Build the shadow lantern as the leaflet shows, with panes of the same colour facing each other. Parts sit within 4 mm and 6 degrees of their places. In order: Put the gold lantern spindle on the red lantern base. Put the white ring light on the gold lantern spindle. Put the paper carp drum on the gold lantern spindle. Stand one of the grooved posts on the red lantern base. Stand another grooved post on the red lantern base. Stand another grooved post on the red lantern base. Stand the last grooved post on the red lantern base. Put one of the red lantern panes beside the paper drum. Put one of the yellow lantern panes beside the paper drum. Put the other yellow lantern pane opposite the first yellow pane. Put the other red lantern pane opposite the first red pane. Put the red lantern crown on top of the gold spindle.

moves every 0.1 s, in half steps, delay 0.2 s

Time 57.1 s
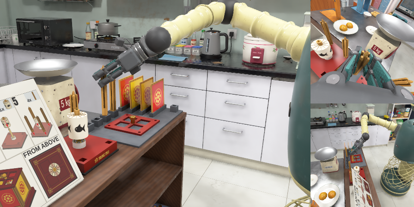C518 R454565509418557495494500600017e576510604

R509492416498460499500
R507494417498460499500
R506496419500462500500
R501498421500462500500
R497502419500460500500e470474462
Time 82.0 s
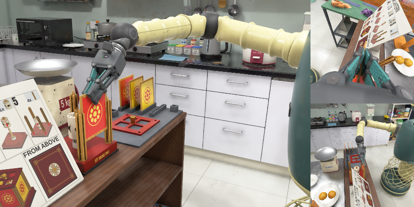C518 R454567463466563430410500544003e556525591

R500536500500500500514
R502518501
hold
hold
hold
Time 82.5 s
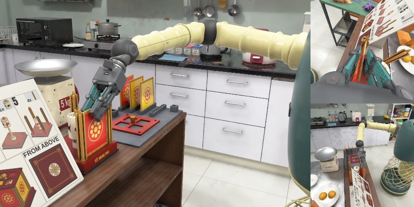C518 R454577463466563430410500544020e555532592

hold
R502470505
R507438516
R515420534
R521422551
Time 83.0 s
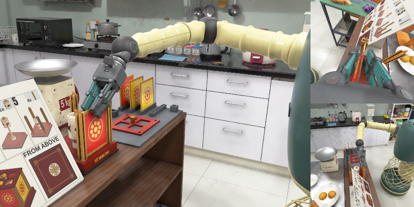C518 R455573463466563430410500544020e556530592

R525444574
R530472589500500500503e561498552
R533490598
R534502599499500497500
R534508599
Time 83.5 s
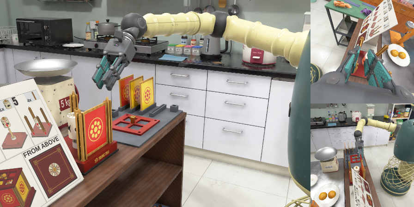C518 R461558482465563431411500545023e568525602

R532508600
R532508600
R533510598499498497503
R533508598
R533508598
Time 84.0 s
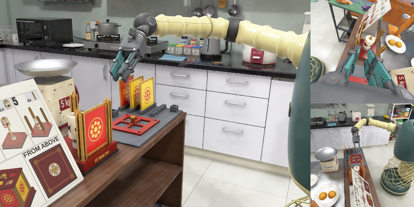C518 R470559510466563430411501545023e587531616

R533508598
R533508598501500498500
R532508600
R532508600499500497504
R532508600
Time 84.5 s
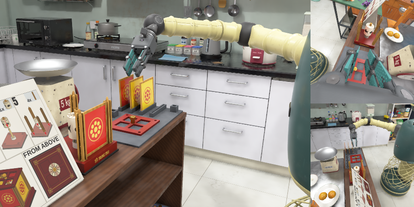C518 R479561537466563430411502545026e606537625

R531506598501498498500
R531506596
R531508596501500498500
R530508593
R526510581
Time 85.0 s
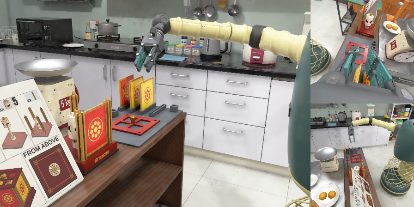C518 R488563565468563429410504544030e622540630

R515516544501500498503
R504520512501500498503
R499518497
R499512497
hold
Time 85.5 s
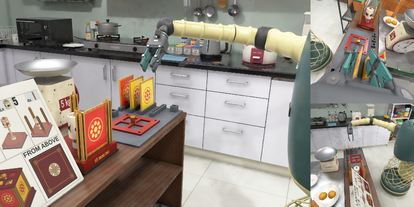C518 R492567579468563429411505545033e630542631

R499500497
hold
hold
R496522488500500500491
R493546478500500500489
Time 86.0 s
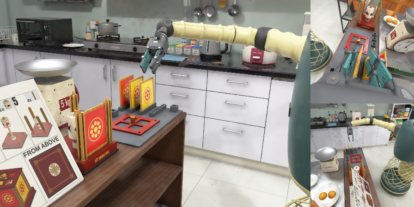C518 R492568579468563429411505545033e630543631

R490556475
R490550477
R493542480500500500500
R495530485
R498516493e498514499
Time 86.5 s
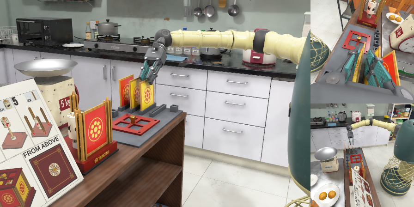C518 R490581573468563429410505544022e628546631

hold
hold
R499498497500500500478
hold
hold
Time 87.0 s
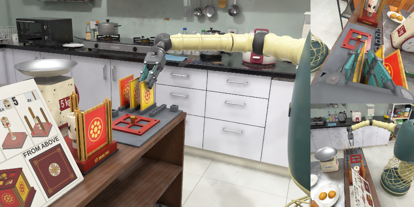C518 R490584572468563429410505544021e627548631

hold
R500500500
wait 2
R498470499
R496440494500502500500
R486428469502510501500
R477434442502520501500
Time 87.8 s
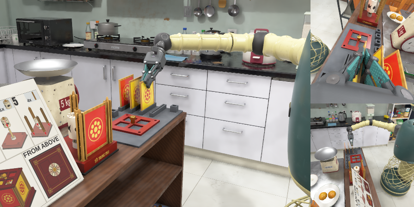C518 R490582572468563429411505544003e627548631

R471446420500528500500
R468456410500534500500
R466458405501536503500
R467458403501536503500
R467460403502534501500e452438481
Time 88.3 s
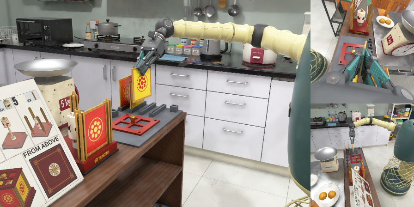C518 R483565556455564437421505562003e623538630

R466460405502534501500e445434476
R466460405499536502500
R468460406501536503500
R469460404502536501500e421420450
R467462403502536501500e414432445
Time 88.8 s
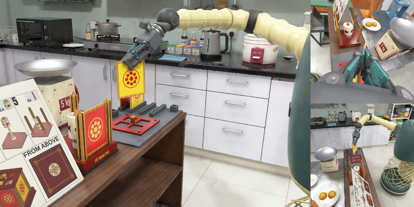C518 R474555531437564456446504584003e610520624

R464460405502536501500e407438436
R466460405502536501500
R464462405502536501500
R461462406502536501500
R456466408502536501500
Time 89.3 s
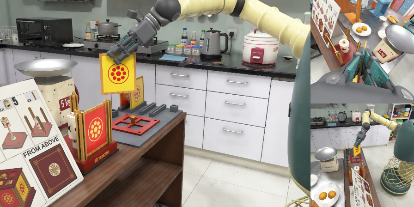C518 R465544505426564480476502597003e587501608

R452470408501536503500e404450383
R447476411501538503500e407460376
R440480412502538501500e410464367
R433486418502536501500e418474363
R426492424502536501500e425486362
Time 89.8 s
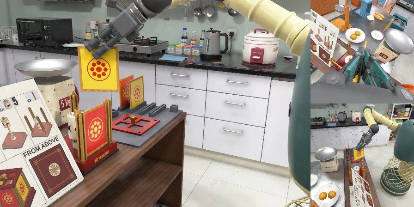C518 R453535480423564507510501600003e561486578

R428500431502534501500e432498366
R436504439501530503500
R458518460501518503500
R481528482502508501500
R496520500
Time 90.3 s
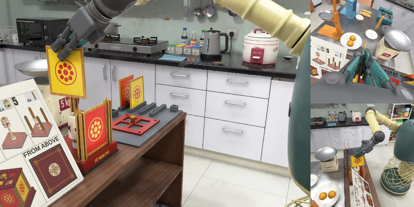C518 R434534460430564532541500591003e542483542

hold
R501500498
hold
hold
R499504502
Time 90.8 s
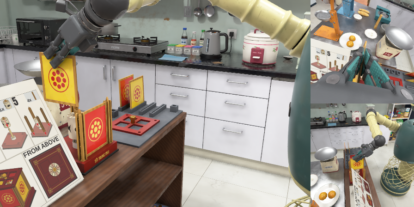C518 R432538458430563534544500590003e539485537

R499508502
R498514499
R498520499
R501524498
R502522501
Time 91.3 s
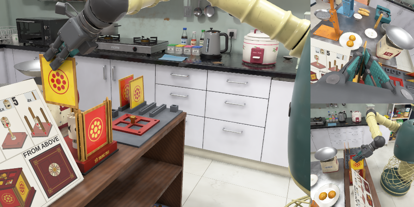C518 R432540458431563534544500590003e538486537

R500512500
R500504500
hold
hold
R500526500
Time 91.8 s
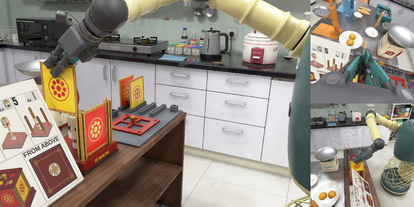C518 R432544458430563535544499590003e538487537

R500552500
R500566500
R501566498
R501568498
R500570500
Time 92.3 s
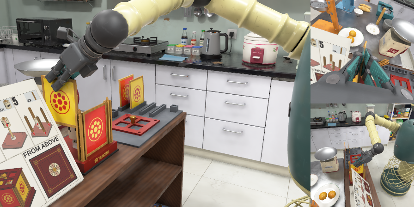C518 R432555458430563535544500590003e536491537

R500568500
R502564501
R503550499
R501536498500500500514
R500520500
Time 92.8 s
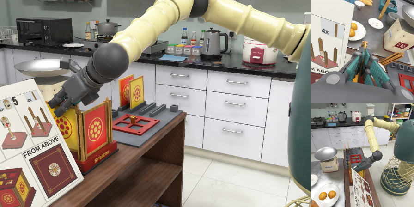C518 R432574458430563535544500590003e532500537

hold
hold
hold
hold
R508466497
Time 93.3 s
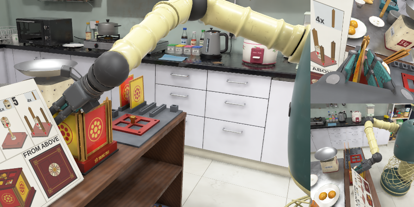C518 R432577458430563535544499590020e531503536

R516432498499498502500
R527414515500492500500
R533422536500484500500
R535446569498476499500
R537476592498468499503
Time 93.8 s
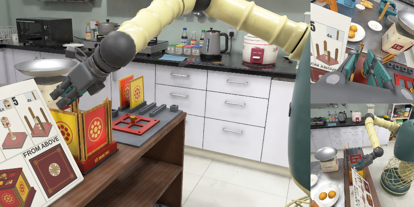C518 R436563460429563532540500592020e535496540

R537496602498464499500
R535506604499464497500
R535508604499464497500
R536508602498464499500
R537508604498464499500e602534619
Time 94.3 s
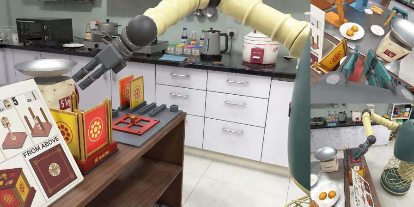C518 R446558485423563508510501599023e554493574

R537508604498464499503e605532605
R536508602498464499500e606526591
R536506602499464497504e606524580
R535506597498466499500e598518564
R532508590498468499500e588496545
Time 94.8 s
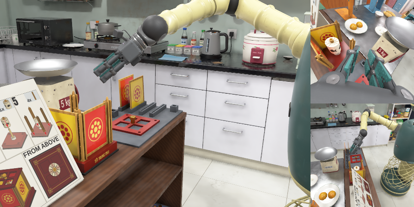C518 R456560513425564481477502597027e581500604

R528506582500470500500e574502535
R526502577500472500500e564548544
R527506579499474497500e558580548
R528508588499472497500
R532506590498468499503
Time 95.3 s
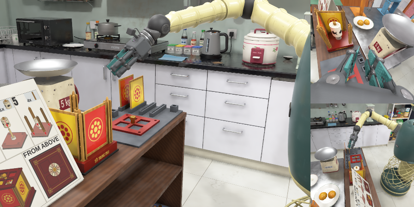C518 R464561536433563461451502587027e604506618

R535506593498466499500
R537508598498464499500
R537508602498464499500
R537506602499464497500
R535506597501464498500
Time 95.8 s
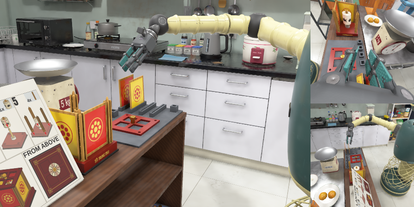C518 R473563562449563442427504568030e618527628

R532510590501466498500
R523516563499476497500
R510522525499488497500
R501520503
R499514497503498499500
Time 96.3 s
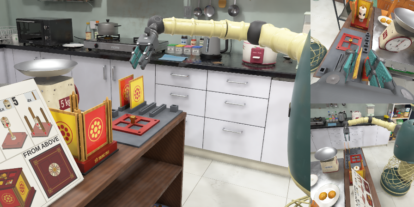C518 R481566584467562429411505546030e621536629

hold
R500502500
R500502500500500500500
hold
hold
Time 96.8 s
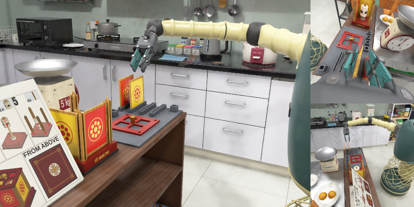C518 R481568585468563429411505544030e620537629

R496520488500500500494
R492544477500500500492
R490556475
R492554477
R493542480
